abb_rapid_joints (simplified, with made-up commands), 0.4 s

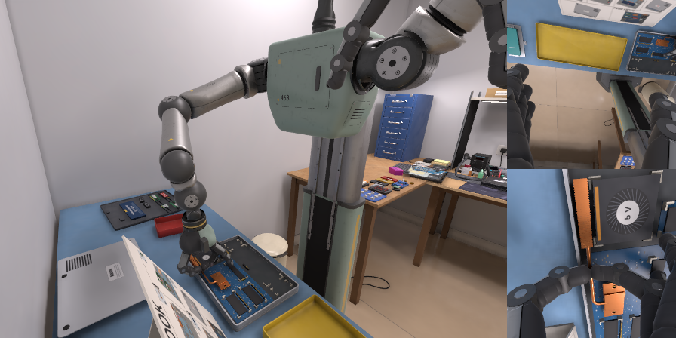R joints 69 13 -103 82 -71 -13 -19, 444 -37 23, -10 0 -100, -99 5 10, 0, tips 0 -10 129, 23 78 145, 0 6 131, -23 77 145. L joints -5 138 21 117 -74 47 -134, 412 364 513, 0 0 -100, 0 -100 0, 126, tips 0 76 145, 23 -74 147, 0 -74 147, -23 -74 147. Torso joints 853. Base. Camera 690 464 482, -62 -73 -28, -77 64 3
T_ROB_R: MoveAbsJ [68.9,13.5,-103.5,82.4,-70.9,-13.0,-18.7], v10, fine, tool0;
T_ROB_R: g_MoveTo 0.0;
T_ROB_R: Set_thumb [0.0,-9.6,129.1];
T_ROB_R: Set_index [23.0,77.6,144.6];
T_ROB_R: Set_middle [0.0,6.3,131.1];
T_ROB_R: Set_ring [-23.0,77.3,145.5];
T_ROB_L: MoveAbsJ [-4.9,138.0,21.3,116.7,-73.9,47.3,-134.4], v10, fine, tool0;
T_ROB_L: g_MoveTo 126.1;
T_ROB_L: Set_thumb [0.0,75.7,144.9];
T_ROB_L: Set_index [23.0,-74.1,146.5];
T_ROB_L: Set_middle [0.0,-74.1,146.5];
T_ROB_L: Set_ring [-23.0,-74.1,146.5];
Set_torso [852.5];
Set_base [0.0,0.0,0.0];

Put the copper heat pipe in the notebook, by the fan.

T_ROB_R: MoveAbsJ [68.8,13.5,-103.5,82.4,-70.7,-13.2,-18.7], v10, fine, tool0;
T_ROB_R: g_MoveTo 2.1;
T_ROB_R: Set_thumb [0.0,-11.7,129.2];
T_ROB_R: Set_index [23.0,77.3,144.7];
T_ROB_R: Set_middle [0.0,8.8,131.2];
T_ROB_R: Set_ring [-23.0,77.2,145.6];
Set_base [-0.1,0.1,0.0];
